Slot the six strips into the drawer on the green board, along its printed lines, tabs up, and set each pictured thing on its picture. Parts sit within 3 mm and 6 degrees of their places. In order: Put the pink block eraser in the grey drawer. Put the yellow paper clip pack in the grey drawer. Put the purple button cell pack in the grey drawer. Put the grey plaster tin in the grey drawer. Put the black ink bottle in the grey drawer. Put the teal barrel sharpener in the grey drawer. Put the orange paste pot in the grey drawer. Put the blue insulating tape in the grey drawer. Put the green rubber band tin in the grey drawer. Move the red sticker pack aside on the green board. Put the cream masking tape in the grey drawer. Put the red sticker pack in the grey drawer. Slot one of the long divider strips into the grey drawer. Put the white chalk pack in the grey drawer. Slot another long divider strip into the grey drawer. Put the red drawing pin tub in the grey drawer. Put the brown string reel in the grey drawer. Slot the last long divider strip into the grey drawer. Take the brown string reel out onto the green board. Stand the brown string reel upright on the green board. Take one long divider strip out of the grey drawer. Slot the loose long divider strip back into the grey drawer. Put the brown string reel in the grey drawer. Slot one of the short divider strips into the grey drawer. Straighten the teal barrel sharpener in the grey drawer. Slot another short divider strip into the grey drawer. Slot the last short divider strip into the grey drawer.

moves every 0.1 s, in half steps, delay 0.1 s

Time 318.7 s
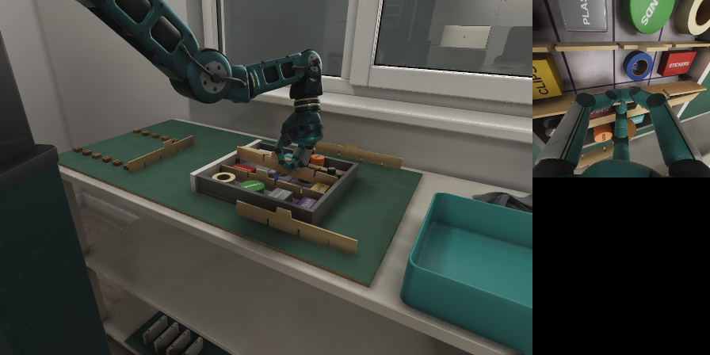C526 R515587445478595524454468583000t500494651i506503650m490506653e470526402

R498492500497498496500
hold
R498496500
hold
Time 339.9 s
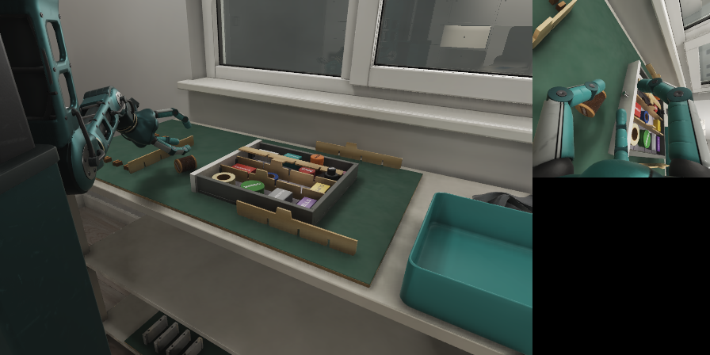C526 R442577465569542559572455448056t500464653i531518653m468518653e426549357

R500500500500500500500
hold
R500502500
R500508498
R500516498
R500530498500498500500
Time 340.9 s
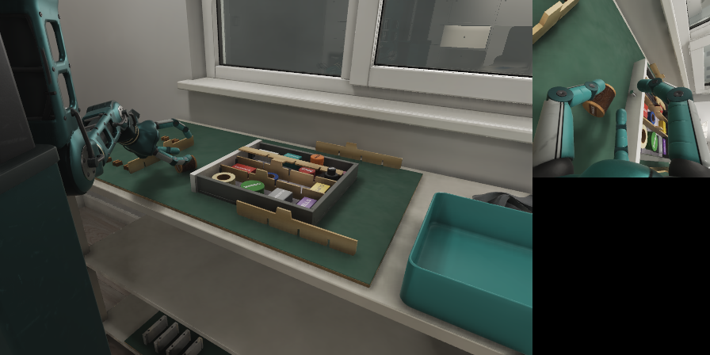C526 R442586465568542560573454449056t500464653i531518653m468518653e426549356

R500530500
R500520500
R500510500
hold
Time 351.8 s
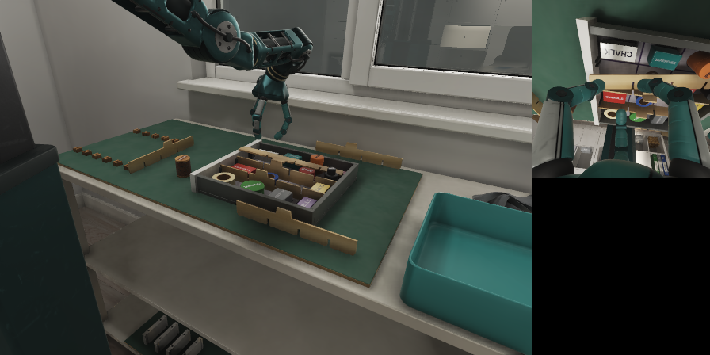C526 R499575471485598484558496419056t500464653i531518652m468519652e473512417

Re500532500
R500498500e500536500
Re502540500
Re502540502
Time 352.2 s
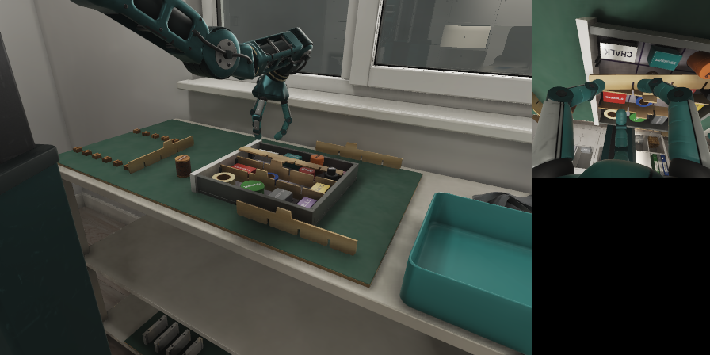C526 R499575472485598485558496419056t500464653i531518652m468519652e473520417

Re503538504
Re505536503
Re505534503
Re505532505
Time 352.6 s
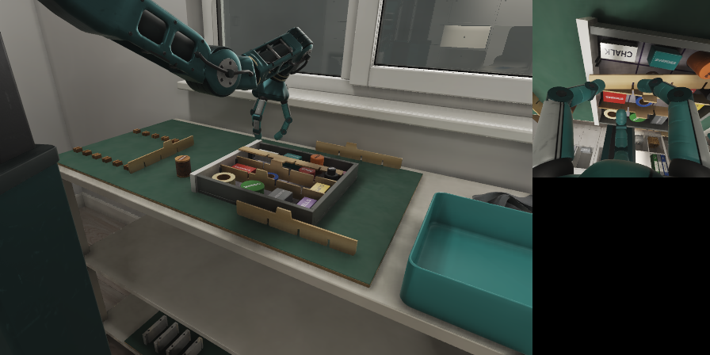C526 R499574472485598485558496419056t500464653i531518652m468519652e474527418

Re505532505
Re505528505
R500500500e505524503
Re505518503
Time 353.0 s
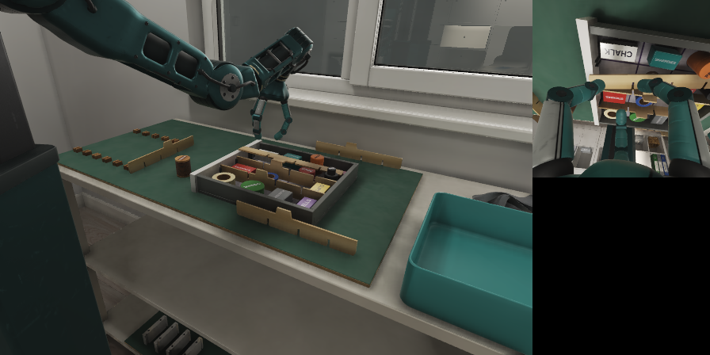C526 R499574472485598485558496419056t500464653i531518652m468519652e475533419

R500502500
Re502508502
hold
hold
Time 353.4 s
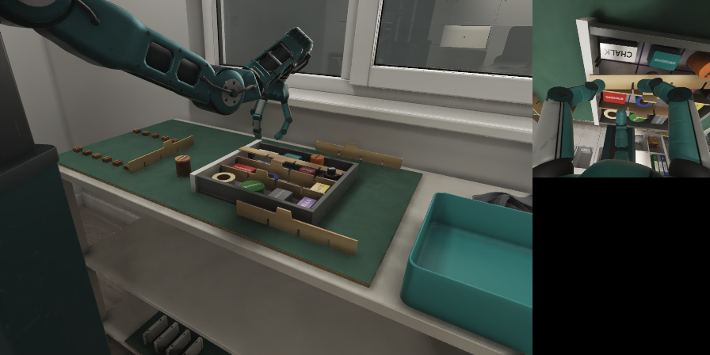C526 R499575472485598484558496419056t500464653i531518652m468519652e475535419

hold
hold
R500506500502500500500
R498514498506500497500
R499524496510502497500
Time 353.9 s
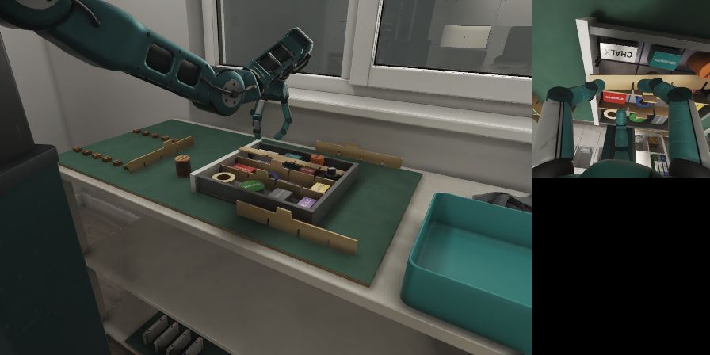C526 R499575472486598485558497419056t500464653i531518652m468519652e475537418

R499532496511502494500
R499536496511502494500
R498536498511500494500
R498530498
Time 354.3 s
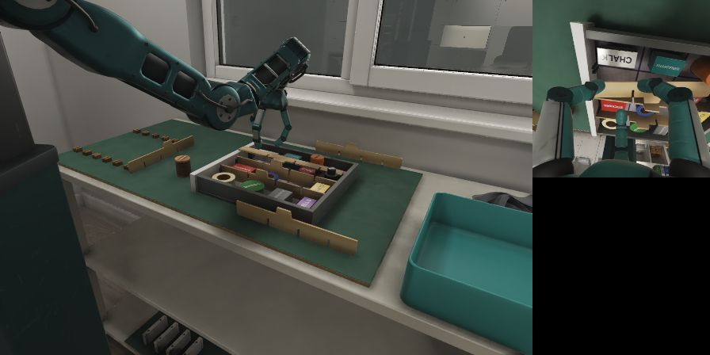C526 R499582471489599493557501418056t500464653i531518652m468519652e472545414

R498526498
R498520498
R498514500
R498508500
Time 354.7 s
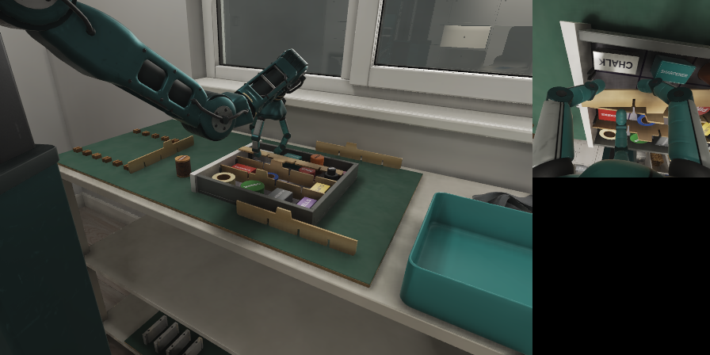C526 R498587471490599495558502418056t500464653i531518652m468519652e471547413

R498506500
hold
hold
hold
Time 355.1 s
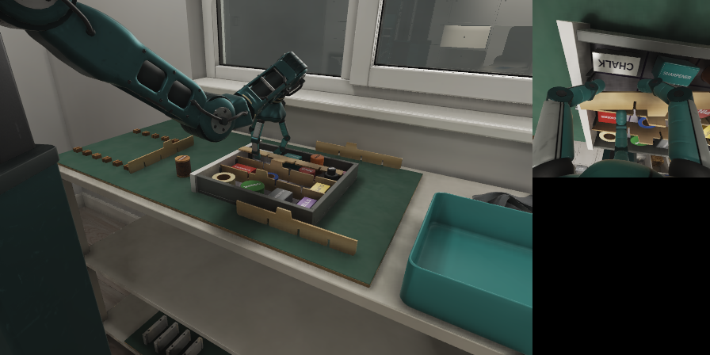C526 R498588471490599495558502418056t500464653i531518652m468519652e471547413

Rt500506500i496498500m505497500
Rm509495500
Rt500506500i496498500m504498500
Rt500502500i496498500m501500500
Rt500500499i496497500m499500500
Rt500503499i498499499m504498499
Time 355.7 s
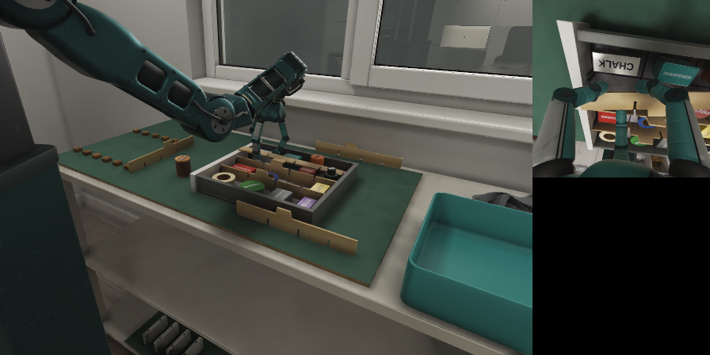C526 R498588471490599495558502418046t500469652i526515653m471517653e471547413

Rt500507498i493496497m509495497
Rt500511497i489493495m515492495
R500498500t500511496i487493495m516491494
R500494498m517490494
R500488498t500506498i492496497m516491494
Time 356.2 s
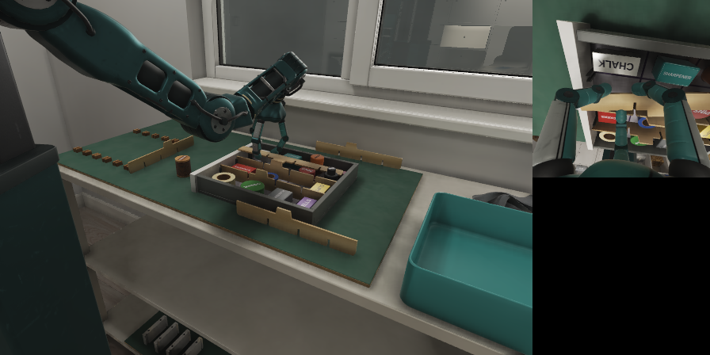C526 R498587471490599495558502418038t500476651i521512650m471517653e471547413

R502484498500500498500i493497498
R502474500i493497497m517491493
R500464500t500505498i492497497
R500456500i492498497
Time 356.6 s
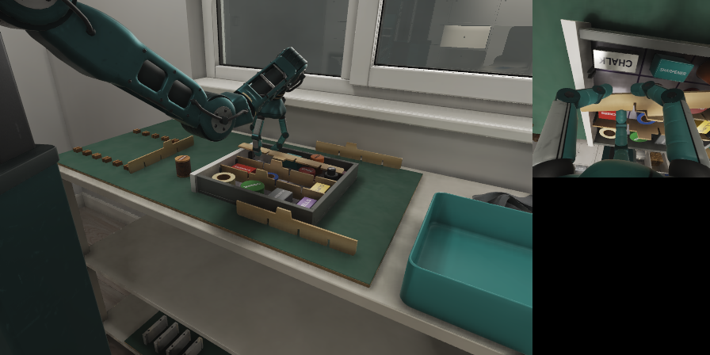C526 R499583471491599495558501418038t500476651i522512651m471517653e471546413

R500456500i492498497
R500462500i492498497
R498472500i492499497m517491493
R500482500i492499497m517491493
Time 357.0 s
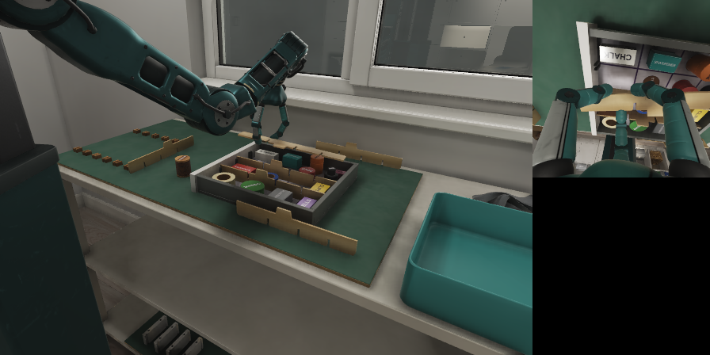C526 R498575471491599495558501418038t500476651i521512650m471517653e472543415

Ri491500497m517491493
Ri491500498
Ri491500498m518491494
Rt499504499i491501498
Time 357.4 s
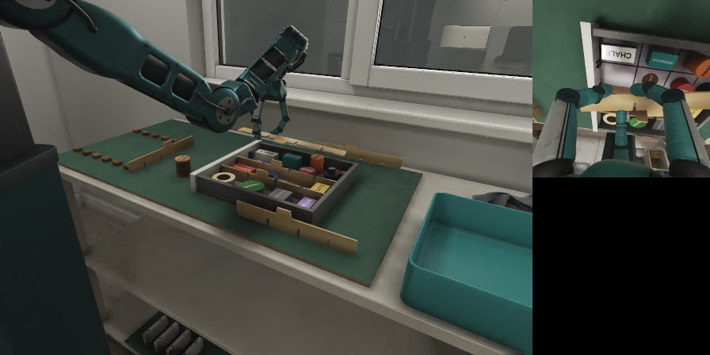C526 R498574471491599495558501418038t500476651i522512651m471517653e473543415

R497500505i491501497m518491493
R490500514500502498500i491501497m518491493
R478502532497508496500i491501497m518491493
R463504550493512493500t499504498i491502498m518491493
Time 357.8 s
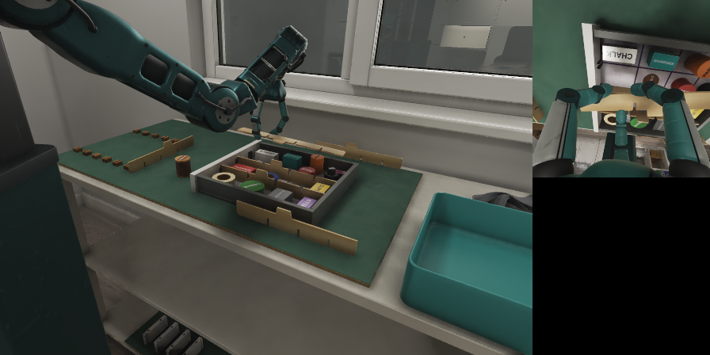C526 R497574472491600495557501418038t500476651i521512651m471517653e471542416

R451508564491514491500t499504498i491502498m518491493
R444512569492516489500t499504498i491502498m518491493
R440512570492516489500t499504499i491502498m518491493
R437512566494516487500t499504499i491502498m518491493
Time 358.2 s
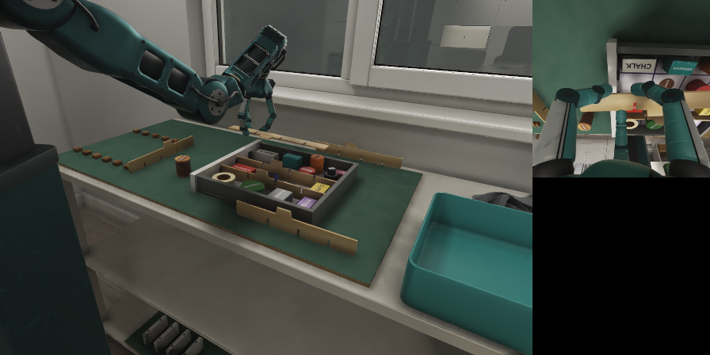C526 R487576485497599489547492412038t500476651i522513651m471517653e463540425

R437508564496516486500t499504499i491502498m518491493
R435506562496516486500t499504499i491502498m518491493
R432502561496516486500t499504499i491502498m518491493
R430502557498516486500t499504499i491502498m518491493
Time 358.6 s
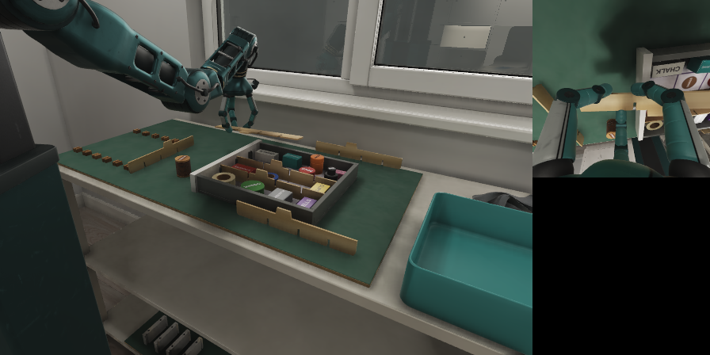C526 R474577498504599485536484408039t500476651i522513651m471517653e452535433

R427504555500514486500i491502498m518491493
R425508554500514486500t499504498i491502497m518491493
R434524544500512488500t499504498i492502497m518491493
R452544531501510492500t499503498i492502497m517491493
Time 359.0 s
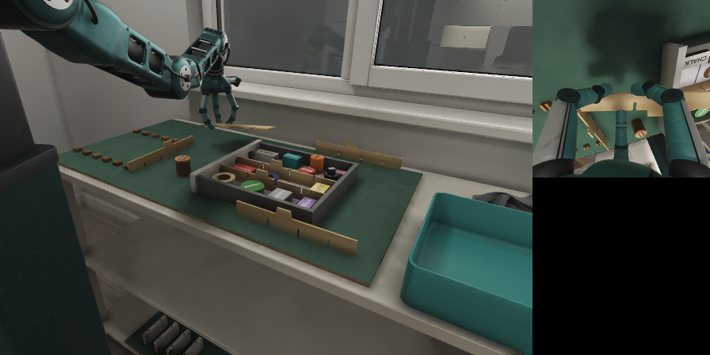C526 R460579509512598483524480405038t500476651i522513651m471517653e441530439

R472552518t499504499i492502498m518491493
R489540508502502498500t499504499i491502498m518491493
R498524500t499504499i491502498m518491493
Rt499504499i491502498m518491493
